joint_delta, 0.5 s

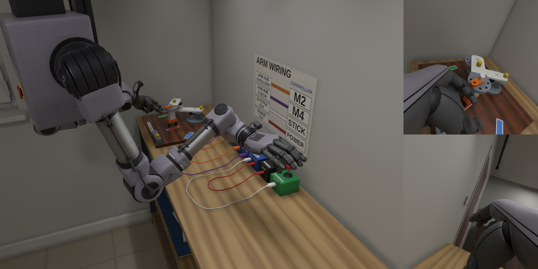R joints 10 -2 110 97 87 -106, 492 -411 218, 24 -70 -67, -12 -71 70, 96, tips 15 -12 123, 26 105 124, 5 106 125, -16 106 122, -40 102 103. L joints -18 24 120 0 -53 101, 463 368 139, 62 -45 -65, -46 -87 17, 12, tips 15 -27 125, 22 -65 126, 5 -43 74, -11 -40 66, -27 -38 60. Torso joints 526. Base. Camera -112 -907 707, 48 75 -46, 83 -55 -4

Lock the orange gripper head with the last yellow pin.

Ri500500500r500500500 L425350437363628489499t500500500i500500500m500500500r500500500l500500500 B500500500
